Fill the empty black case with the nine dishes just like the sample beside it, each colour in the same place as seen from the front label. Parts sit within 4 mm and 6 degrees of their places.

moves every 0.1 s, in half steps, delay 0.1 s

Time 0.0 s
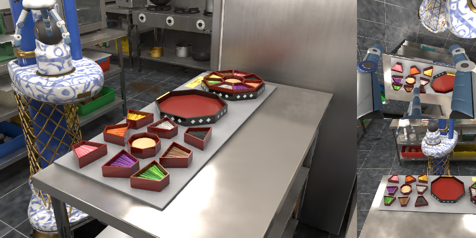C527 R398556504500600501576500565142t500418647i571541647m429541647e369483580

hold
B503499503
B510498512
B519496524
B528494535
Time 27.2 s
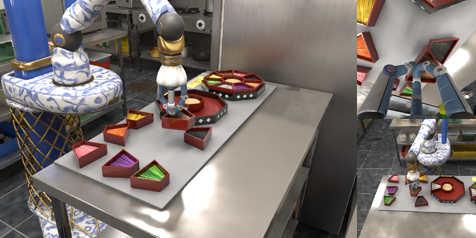C527 R497604479501600499583498444000t500491645i505504644m496503645e453507539

R515500631502530499500
R514500632502532499500e478478581
R512498633501532502500
R514498632501530502500
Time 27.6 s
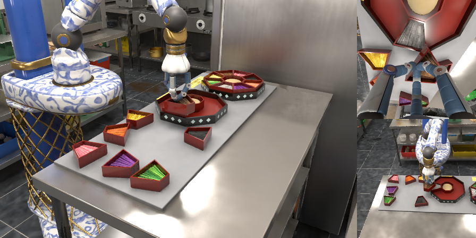C527 R499604507501600499567498426000t500491645i505504644m496503645e448501557

R514500629500530500500
R513502628500532500500
R512506630502532499500
R513510628502530499500e483506565
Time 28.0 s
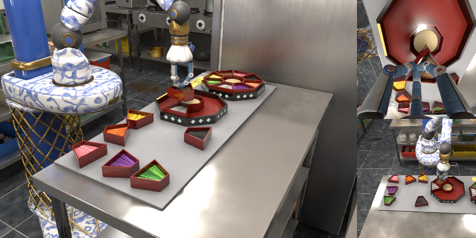C527 R502604536500600498549498413000t500491645i505504644m496503645e442498572

R511512612500526500500e491512562
R511514592500522500500e494514549
R508512561502516499500
R503508538502510499500
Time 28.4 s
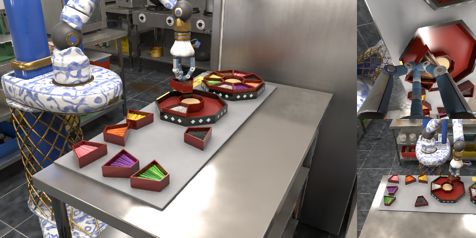C527 R504607560500600498531498405000t500491645i505504644m496503645e440500585

R502504519
hold
hold
hold
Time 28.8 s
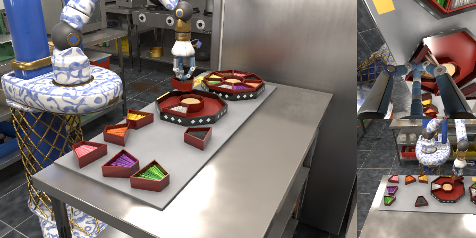C527 R505608565501600498526498404000t500491645i505504644m496503645e439501587

hold
R499504498
R499508498
R500510500
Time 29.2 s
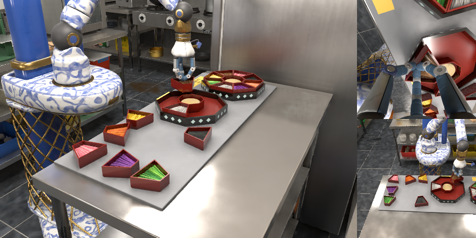C527 R504609565501600498526498404000t500491645i505504644m496503645e440501587

R500510500
R500510497
R500510497
R500512497
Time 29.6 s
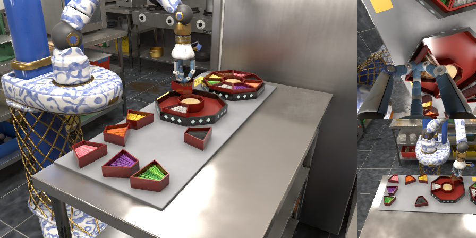C527 R505611565501600498527498404000t500491645i505504644m496503645e441502587

R500510497
R499510498
R498510501
R500510500
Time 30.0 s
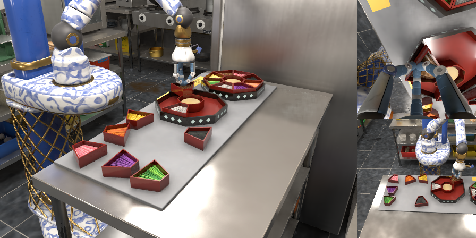C527 R505614565501600498526498404000t500491645i505504644m496503645e442503587

R500510500
R500512500
R498512501
R500510500
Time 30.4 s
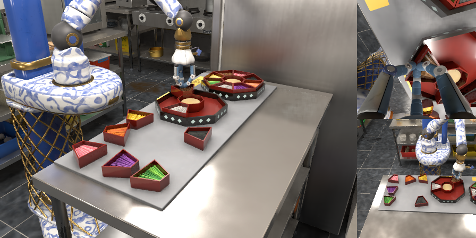C527 R505616565501600498527498404000t500491645i505504644m496503645e443504587

R499510498
R500510500
R500510500
hold
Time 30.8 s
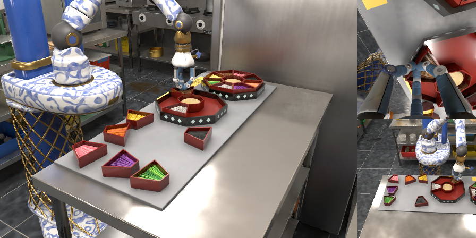C527 R505619565501600498527498404000t500491645i505504644m496503645e445505588

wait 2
Rt500515491i481489486m519489485
R500498500t500499500i499500500m501500500
Ri501500500m499500500
Rt500499500i501500500m499500500
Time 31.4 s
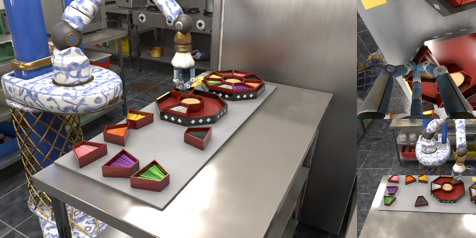C527 R505619565501600498526498404000t500490646i506504645m495504646e445506588

Rt500499499i501500499m499501499
Rt500498499i502501499m499501499
Rt500492500i507504500m492504500
Rt500492501i508504501m491504501
Rt500495501m492504501
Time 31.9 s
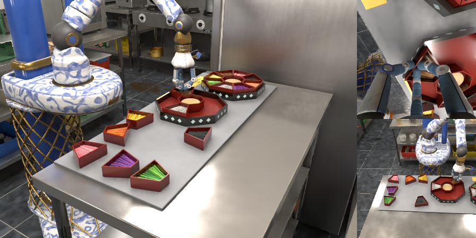C527 R505619565501600498526498404008t500485645i509506645m492506645e445506588

R500490500t500499501
R500474500i502501501
R498460497500502500500
R494452489500504500500
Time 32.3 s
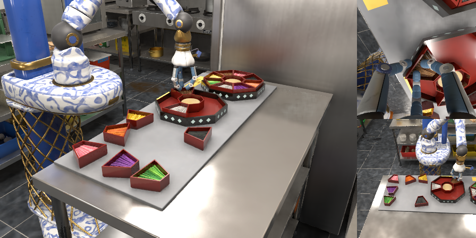C527 R505617565501600498526498404022t500480647i516509646m484510646e444504587

R488458471500514500500
R480474450501526502500
R471488424501540502500e499494486
R461496401498552501500
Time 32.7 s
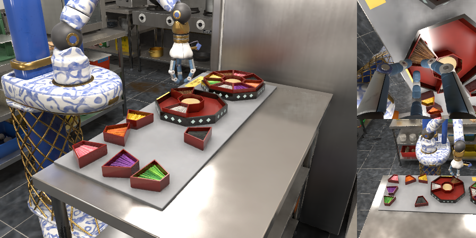C527 R502608559500600499516499401023t500480647i516510646m484510646e440500584

R454498387498560501500
R450500380500564500500
R450500380500566500500
R450500380498564501500
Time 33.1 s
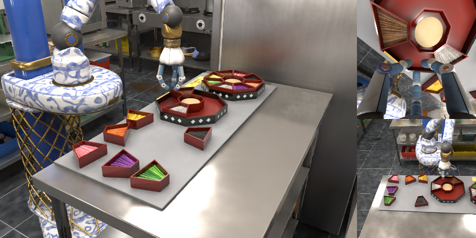C527 R493608536500600499474499403023t500480647i516510647m484510646e441499578

R449500381498564501500
R450500380500564500500e539520456
R450498380500564500500
R450500380498564501500
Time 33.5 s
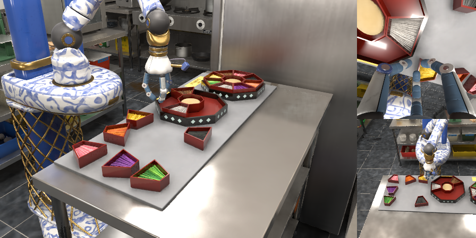C527 R483608510499600500432500427023t500480647i516510647m484510646e448502568

R452500381498564501500
R452500381497564500500
R452500379497564500500
R450500380499564498500
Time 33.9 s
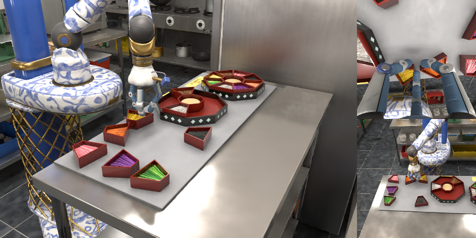C527 R473608484499600501406499467023t500480647i516510647m484510646e456508553

R450504380499564498500e522550409
R452510381497562500500
R456516391497556500500
R461516407499550498500
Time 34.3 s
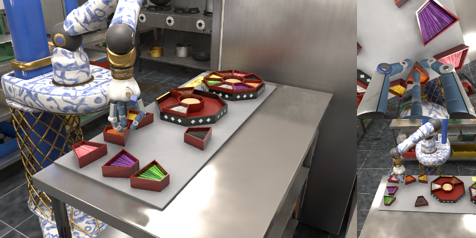C527 R463609458499600501401499514023t500480647i516510647m484510646e461519533

R471514432499538498500
R485512456497524500500
R493506478497512500500
hold
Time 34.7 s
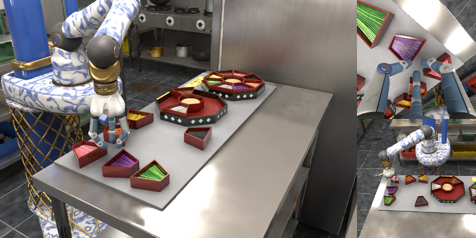C527 R456612442500600501409499542023t500480647i516510647m484510646e460527519

hold
hold
hold
R500502500
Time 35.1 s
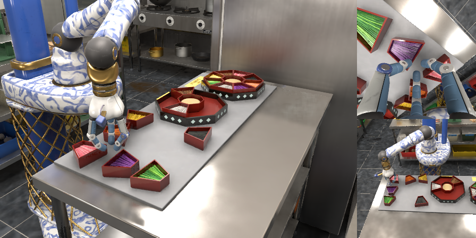C527 R456612441500600500410500544023t500480647i516510647m484510646e459527518

R502510499
R506520498500498500500
R504532499
R500538500t500504500i498498500m502499500
